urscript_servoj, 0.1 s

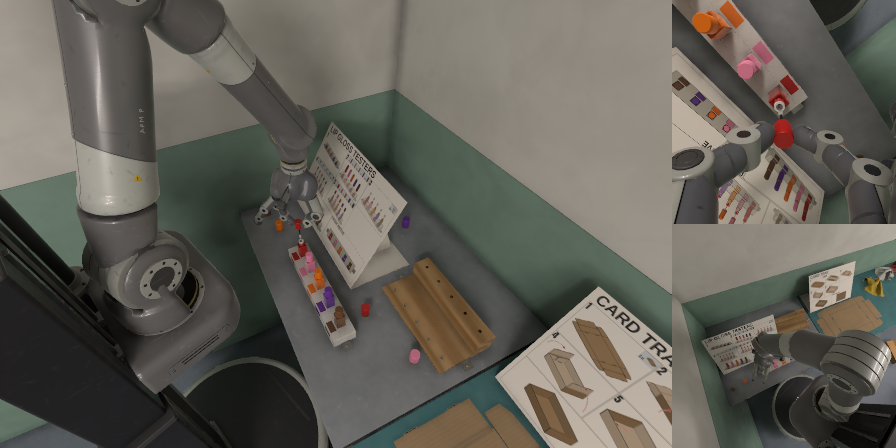R joints -11 14 -3 134 -2 39 -127, 424 70 171, -3 6 -100, -48 88 7, 14, tips 0 -20 176, 30 100 175, 0 17 178, -30 105 172. Torso joints 807. Base. Camera 47 -483 831, 47 51 -72, 71 -70 -3
servoj([-0.1951, 0.2471, -0.0541, 2.3321, -0.0403, 0.6829, -2.2148])
rq_move(232)
set_thumb([0.000, -0.020, 0.176])
set_index([0.030, 0.100, 0.175])
set_middle([0.000, 0.017, 0.178])
set_ring([-0.030, 0.105, 0.172])
set_torso([0.807])
set_base([0.000, 0.000, 0.0000])

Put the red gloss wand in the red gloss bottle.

servoj([-0.2013, 0.2940, -0.0612, 2.3383, -0.0041, 0.6228, -2.2193])
rq_move(255)
set_thumb([0.000, -0.011, 0.173])
set_middle([0.000, 0.003, 0.172])
set_ring([-0.030, 0.108, 0.170])
set_base([0.000, 0.000, -0.0004])
